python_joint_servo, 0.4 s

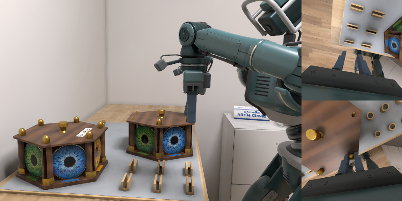R joints 125 25 -113 124 -78 72 111, 359 -77 148, 20 -7 -98, -31 -95 0, 17. L joints 106 65 -86 115 -76 104 -132, 386 288 207, 0 0 -100, -6 -100 0, 36. Torso joints 362. Base. Camera 467 1045 373, 3 -99 -17, -100 -4 1
right.servo_j([2.189, 0.431, -1.980, 2.171, -1.365, 1.251, 1.931])
right.gripper.move(0.017)
left.servo_j([1.846, 1.143, -1.497, 2.010, -1.326, 1.816, -2.300])
left.gripper.move(0.036)
torso.move(0.362)
base.move(0.000, 0.000, 0.000)

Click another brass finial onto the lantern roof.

right.servo_j([2.192, 0.433, -1.977, 2.170, -1.361, 1.254, 1.929])
right.gripper.move(0.000)
